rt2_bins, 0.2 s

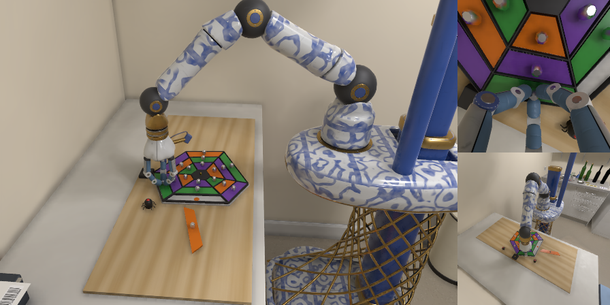R 591 102 35, -1 -1 -100, -9 100 -1, 7, tips 0 -12 147, 10 6 147, -10 6 146. Base. Camera 348 993 675, 5 -86 -51, -100 -7 2

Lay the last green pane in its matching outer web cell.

0 128 128 127 128 128 128 238 128 120 131 139 134 134 118 133 133 128 128 128
